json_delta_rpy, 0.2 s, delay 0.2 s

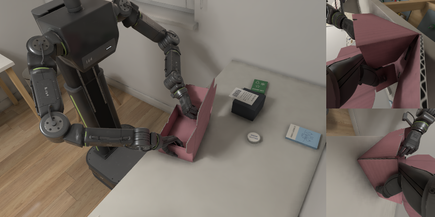R 590 -95 822, 59 4 -81, -15 99 -7, 4, tips 10 31 103, 19 47 103, 3 48 103, -10 50 101, -23 48 91. L 567 118 848, 77 32 -55, -36 93 5, 1, tips 14 -33 105, 20 -47 106, 5 -45 106, -9 -36 47, -18 -35 43. Base. Camera 954 -532 1665, -48 52 -71, 79 61 -9

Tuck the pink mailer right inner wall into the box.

{"right": {"grip": 0.00}, "left": {"grip": 0.18, "thumb": {"thumb_x": -0.9, "thumb_y": 5.9, "thumb_z": 0.6}, "index": {"index_x": 0.3, "index_y": -3.6, "index_z": 0.0}, "middle": {"middle_x": 0.0, "middle_y": -5.2, "middle_z": 0.1}, "ring": {"ring_x": 0.3, "ring_y": 0.4, "ring_z": 3.6}, "little": {"little_x": -0.3, "little_y": 1.0, "little_z": 2.9}}}
